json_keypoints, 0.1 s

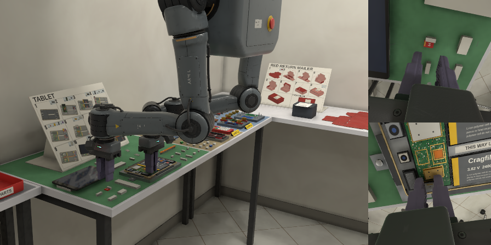R 274 47 33, 0 0 -100, 2 -100 0, 13. L 322 235 54, -1 0 -100, -100 -2 1, 23. Base. Camera -557 1192 583, 50 -83 -26, -85 -53 3
{"right": {"points": [274.4, 46.8, 152.9, 273.8, 63.2, 32.9, 274.5, 30.0, 33.0]}, "left": {"points": [322.6, 235.6, 173.6, 300.5, 235.0, 53.7, 343.5, 235.9, 53.5]}, "base": [0.0, 0.0, 0.000]}

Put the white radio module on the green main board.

{"right": {"points": [274.4, 46.9, 150.8, 273.7, 65.3, 30.8, 274.5, 28.1, 30.9]}, "left": {"points": [322.6, 235.3, 173.5, 300.4, 234.7, 53.7, 343.4, 235.6, 53.4]}, "base": [-0.1, -0.2, 0.000]}
